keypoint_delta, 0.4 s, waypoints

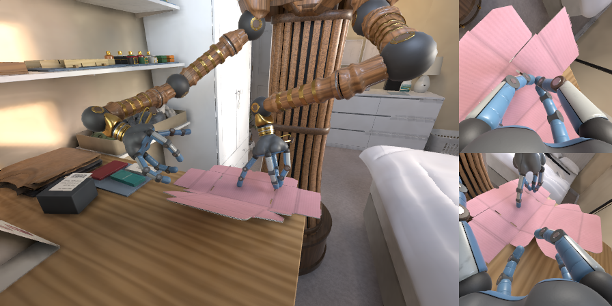R -179 320 636, 87 49 -8, -24 27 -93, 195, tips 0 -149 154, 10 0 179, 0 87 179, -52 0 179. L 168 431 660, 18 89 -42, 93 -30 -23, 130, tips 0 9 179, 13 0 181, -2 -140 160, -13 0 181. Base. Camera 1235, 0 42 91, 100 1 0

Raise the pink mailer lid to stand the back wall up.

R494517512527430464490532522t500498498i500500500m500500500r500500500 L496511500501487501537500491i497500499m510514509r503500499 B500500500
